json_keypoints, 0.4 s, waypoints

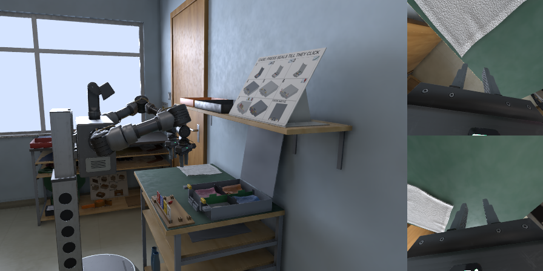R 537 -78 906, 5 9 -99, -82 -57 -9, 35. L 575 247 870, 4 -3 -100, -81 -58 -1, 35. Base. Camera -53 -1699 1381, 40 90 -17, 91 -40 1
{"right": {"points": [531.1, -88.7, 1025.1, 559.1, -62.1, 908.2, 514.1, -93.5, 903.2]}, "left": {"points": [570.8, 251.4, 990.1, 553.3, 231.4, 869.9, 597.7, 263.1, 870.5]}, "base": [0.0, 0.0, 0.000]}

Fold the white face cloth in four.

{"right": {"points": [536.4, -52.4, 1011.8, 574.5, -35.1, 896.0, 520.4, -44.2, 890.0]}, "left": {"points": [569.1, 252.0, 982.5, 555.7, 239.0, 860.9, 604.8, 262.3, 865.2]}}
